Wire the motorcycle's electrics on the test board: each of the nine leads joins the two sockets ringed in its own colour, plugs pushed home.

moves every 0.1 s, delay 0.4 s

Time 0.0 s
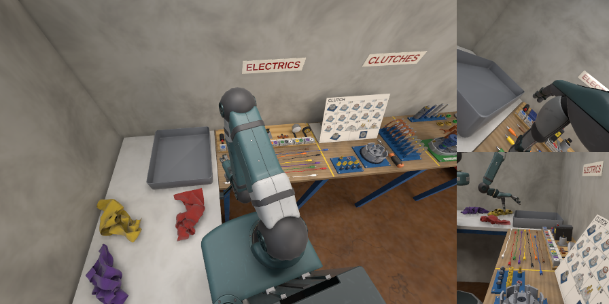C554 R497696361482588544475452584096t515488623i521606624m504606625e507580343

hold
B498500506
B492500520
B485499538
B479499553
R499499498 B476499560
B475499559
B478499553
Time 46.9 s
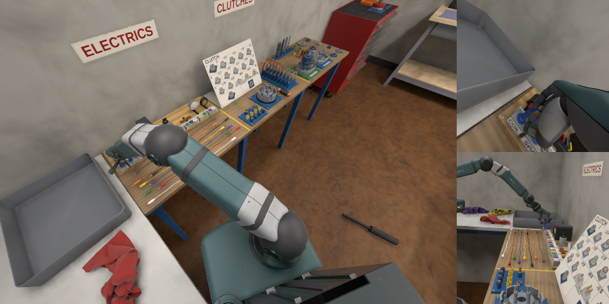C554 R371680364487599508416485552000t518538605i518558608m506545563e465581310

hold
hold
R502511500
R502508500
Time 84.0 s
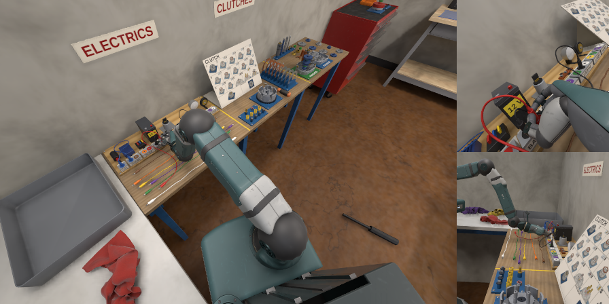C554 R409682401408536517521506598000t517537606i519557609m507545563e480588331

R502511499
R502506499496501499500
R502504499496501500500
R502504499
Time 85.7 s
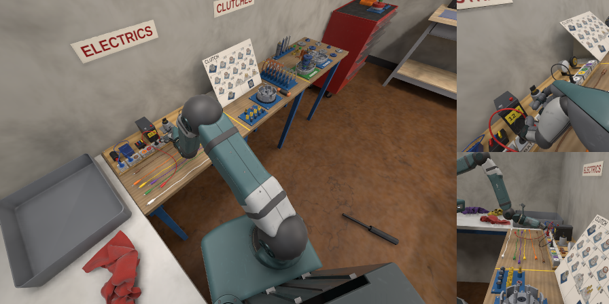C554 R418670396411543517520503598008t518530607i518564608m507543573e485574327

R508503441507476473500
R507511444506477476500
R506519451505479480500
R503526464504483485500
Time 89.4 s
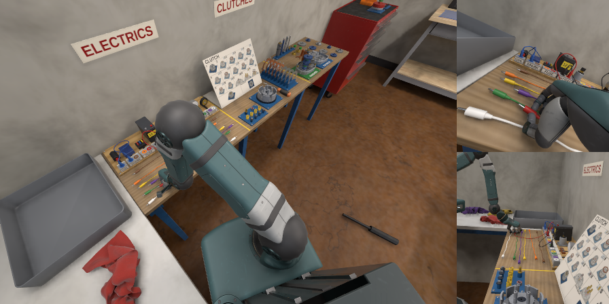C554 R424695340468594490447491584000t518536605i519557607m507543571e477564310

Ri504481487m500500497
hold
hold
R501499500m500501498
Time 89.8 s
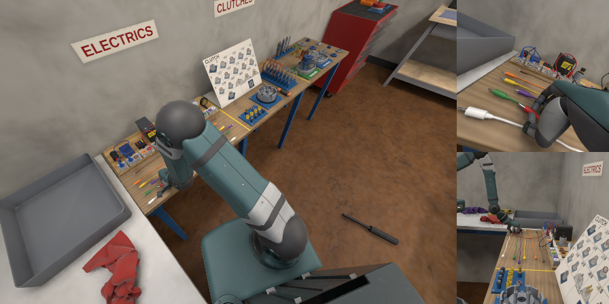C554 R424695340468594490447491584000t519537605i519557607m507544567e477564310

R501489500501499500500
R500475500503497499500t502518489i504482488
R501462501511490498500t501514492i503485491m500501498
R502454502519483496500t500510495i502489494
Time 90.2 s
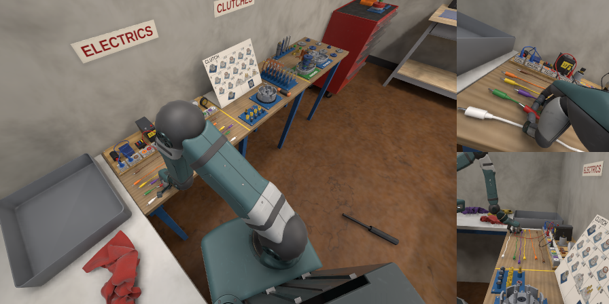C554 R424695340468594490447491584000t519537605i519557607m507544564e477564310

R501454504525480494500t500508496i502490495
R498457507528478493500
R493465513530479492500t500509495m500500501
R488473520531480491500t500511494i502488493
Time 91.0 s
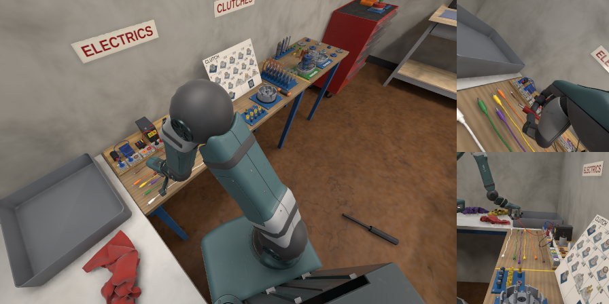C554 R423667345478594526418467547000t519536606i519557608m507545561e490547300

R479502532535488489500t503520487i505481486
R479503533534489489500
R478504534533492489500t502519488
R478505535530494490500
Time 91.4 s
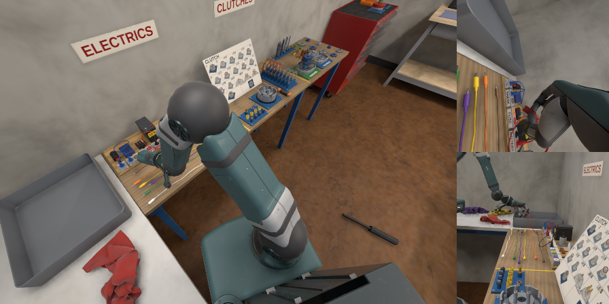C554 R416661358479575563405468507000t518537606i518556608m507545562e488550302

R479506534523497492500
R481506532516499494500
R485505526508500497500
R489504519
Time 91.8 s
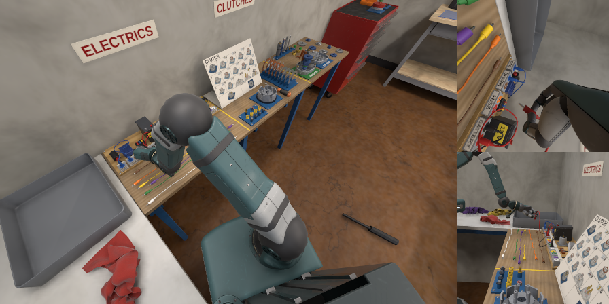C554 R407661374477540589403489480000t519537605i518556608m507545562e480561310

R493502510500501500500
Rt502515492i504484489
Rt501511495i503487492m500500499
Rt500507497i502490494
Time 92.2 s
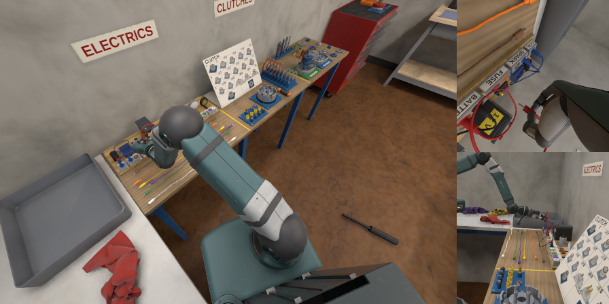C554 R399662388477518596403504476000t519537605i518556608m507545562e475573316

hold
R500500500500500500500
hold
hold
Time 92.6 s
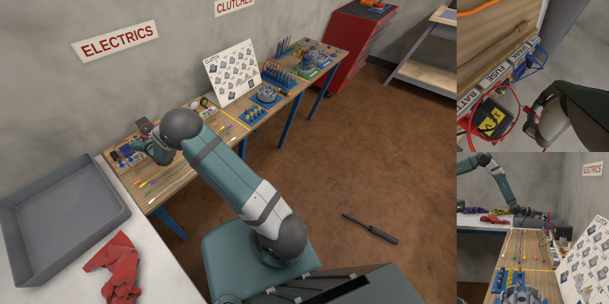C554 R397663391478518596403504477000t519537605i518556608m507545562e474574317

hold
hold
hold
hold
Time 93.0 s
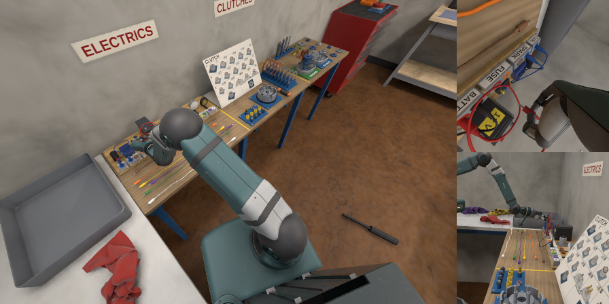C554 R397663391478518596403504477000t519536606i518556608m507545561e474574317

hold
hold
hold
hold
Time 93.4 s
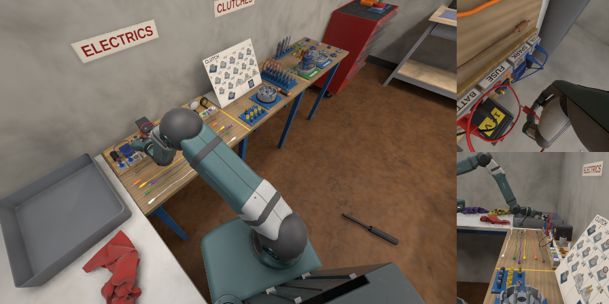C554 R397663391478518596403504477000t518536606i518556608m507545561e474574317

hold
hold
R500507499499500500500
R501515499498500499500
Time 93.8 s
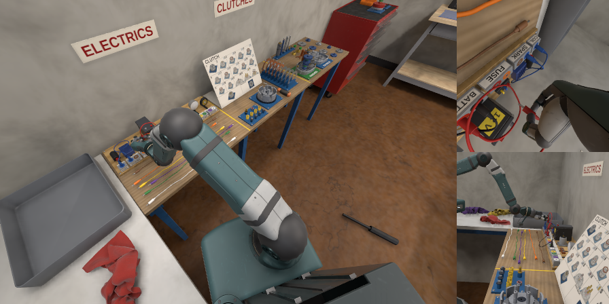C554 R397663391478518596403504477000t518536606i518556608m507545561e474574317

R500520499496500498500
R500521498496500498500
R500518498497500499500
R500514499498500499500
R500511499t500510495m500500501
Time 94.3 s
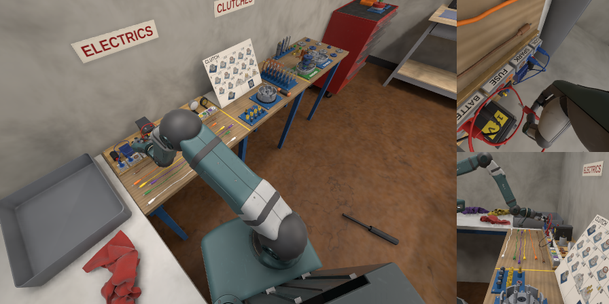C554 R397666391478520596403504477000t518536606i518556608m507545561e473576317

R501509499
R501509500
R500507500
R500505499
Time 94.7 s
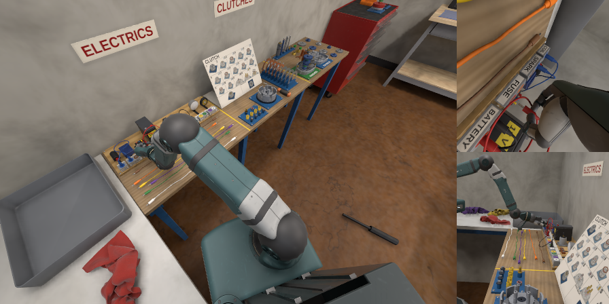C554 R397674390479525595403505477000t518536606i518556608m507545561e472580319

R501504498t501511494i502489493
R501504499t501513493i503487492
R501505499t501515491i503485490
R501505499t502517490i504483489
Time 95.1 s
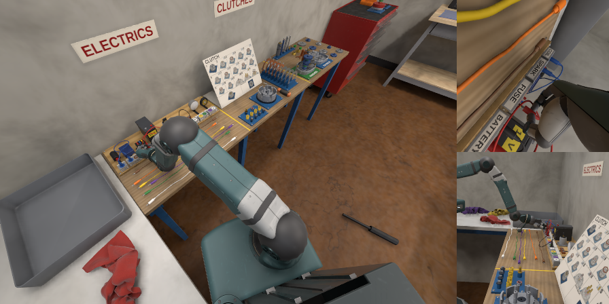C554 R397678390479525595403505477000t518536606i518556608m507545562e471583319

R501505500t503519488i504481487
Rt503521487i504480485
hold
hold
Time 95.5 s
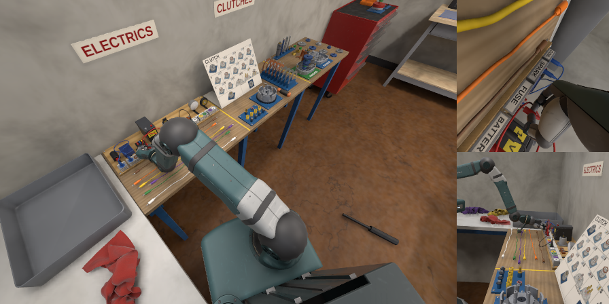C554 R397679390479524595403505477000t517536606i518557608m507545562e470584320

Ri504479485
hold
hold
R500500500500500500500
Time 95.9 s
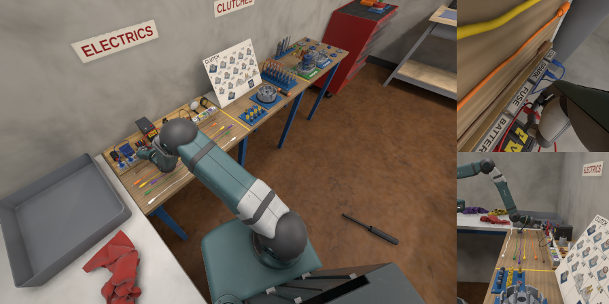C554 R397679390479525595403505477000t517537606i519557609m507545562e470585320

hold
hold
hold
R500500500
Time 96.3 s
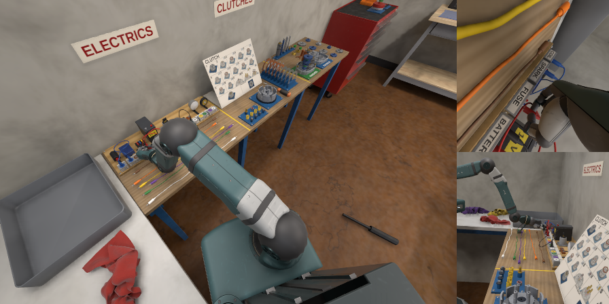C554 R397680390479525595403505477000t517537606i519557609m507545562e470585320

hold
hold
hold
hold
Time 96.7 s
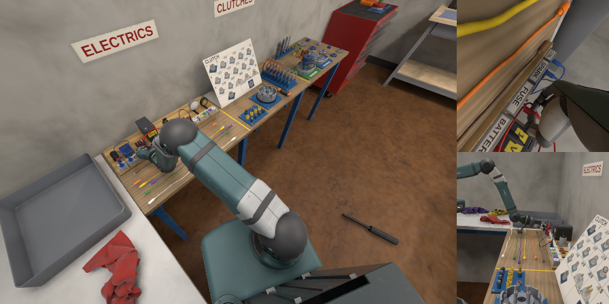C554 R397679390479524595403505477000t517537606i519557609m507545562e470585320

Rt503517489i504482488m500499502
Rt501507496i501493494m500498506
Rt501497499i500504498m500500508
Rt500494501i499506499m499501508
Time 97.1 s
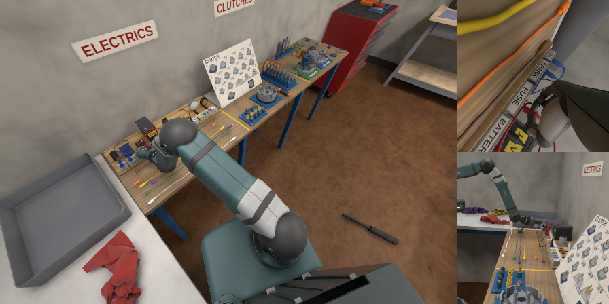C554 R397679390479525595403505477000t517537606i519557609m507545562e470585320

Rt500493502i499507500m500500506
Rt500494501m500499504
Rt500498500i500501500
Rt500500499
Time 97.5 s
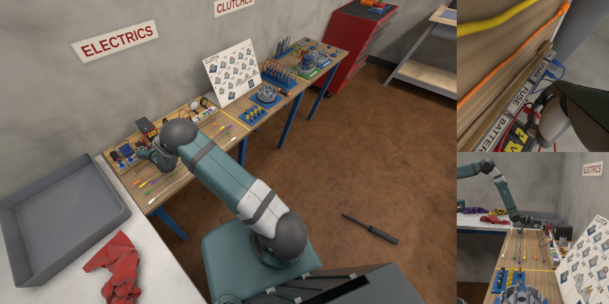C554 R397679390479525595403505477001t518536606i518559607m507544569e470585320

R500497501
R501494502499500500500
R501491503492503502500
R500489503482506506500
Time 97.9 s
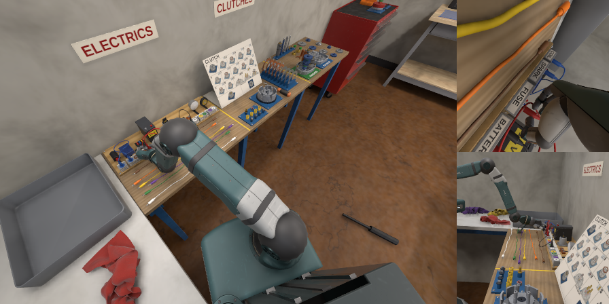C554 R397680390479525595403505477009t517530607i518564608m507543574e470585320

R500491503474509508500
R500496502470511509500
R500499502469513509500
R500501501470514509500
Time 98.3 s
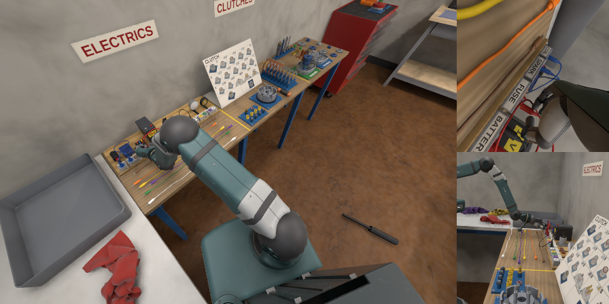C554 R397677390481532593402501479008t517530606i518563608m507543574e471582319

R500501501470516509500
R500501501470517509500m499500501
R500501501471519509500
R501501501472520508500
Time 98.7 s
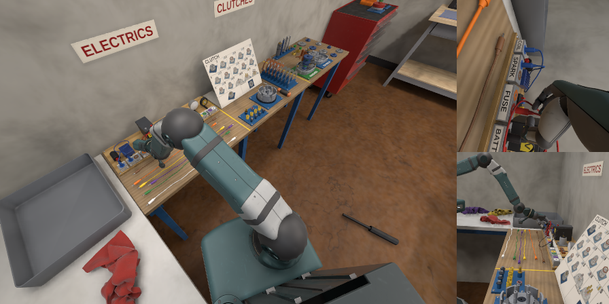C554 R397677391488567573402482501008t517530606i518563608m507543574e475576318

R501501501475519507500
R500502500478518506500
R500502500482515505500
R500502500487512504500
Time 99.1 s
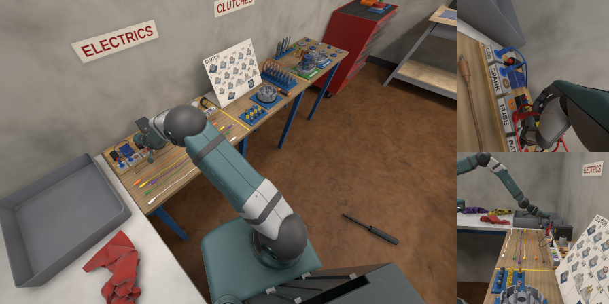C554 R398678390492591540410476536008t517530606i518563608m506543574e476574319

R500502500493507502500m501501501
R500501500497503501500
R500501500
Rm500500502
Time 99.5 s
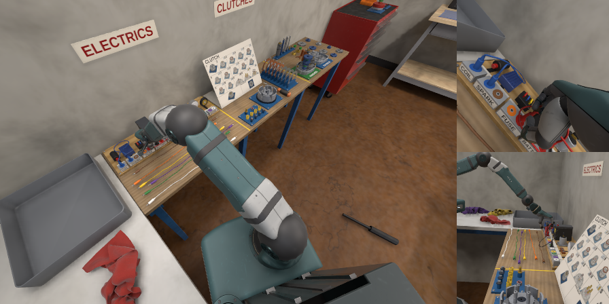C554 R398679389491599513424484563008t517530606i518563608m506543574e477575320

hold
hold
R501502501t500505500i500495500m500500501
R502502503m499500500
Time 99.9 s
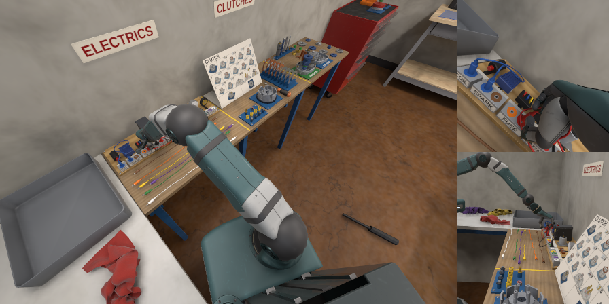C554 R398679389490599509428486568008t517530606i518563608m507544574e477575321

Ri500495500
R500501501500500500500i501495500
Rt500499500i501495500
Rt500496500i501495500
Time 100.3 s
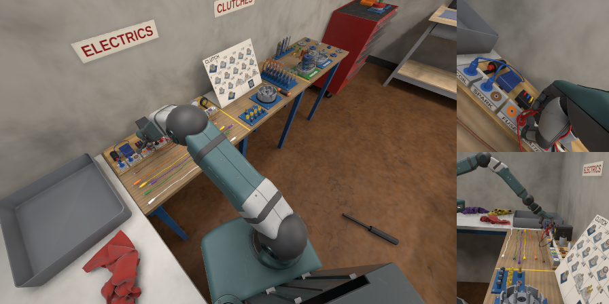C554 R398679389490599510428486568005t517532606i518561608m507544574e477575321

Rt501503498i501495497
Rt502516491i503485490m501500498
Rt504526483i505478481m501500497
Rt504528480i506475478
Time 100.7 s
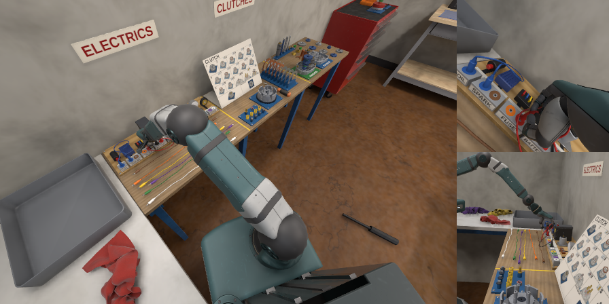C554 R398679390490599510428486568001t518534607i519556608m506543574e477575321

Rt504529479i507474477m500500497
Rm500500497
R500502500m500500497
Rt504529478i507472476m500500497
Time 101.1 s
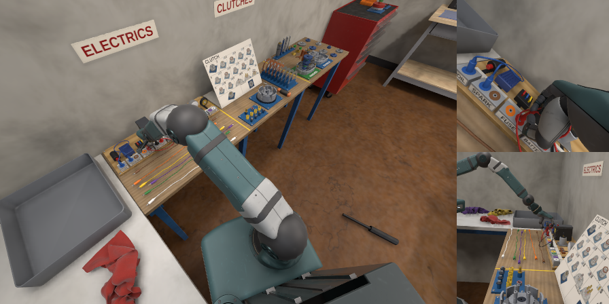C554 R398679390490599510428486568000t518534606i519556609m507543571e477575321

hold
Rm500500497
R499502499
R499504499m500500497
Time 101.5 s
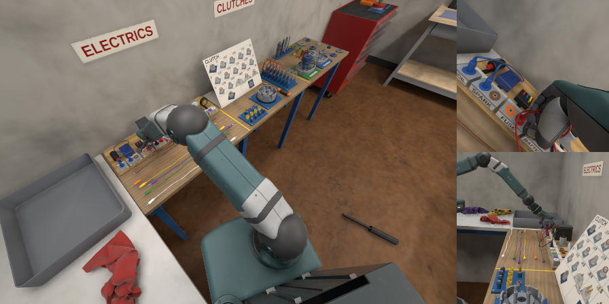C554 R398679390490599510428486568000t518535607i518556609m507544568e477575321

R499506499
R499509499
R499512499i507471475m500501499
R500515499
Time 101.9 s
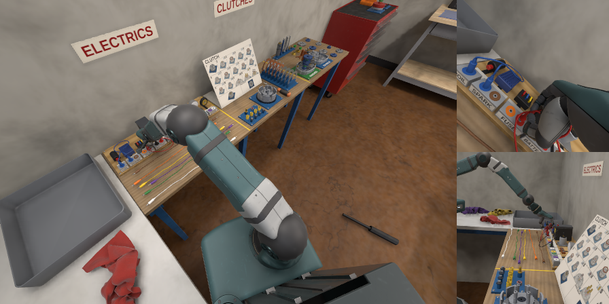C554 R398679389490599510428486568000t518536607i518557610m507544565e477575321

R501517499
R501519500
R501519500
R500519499
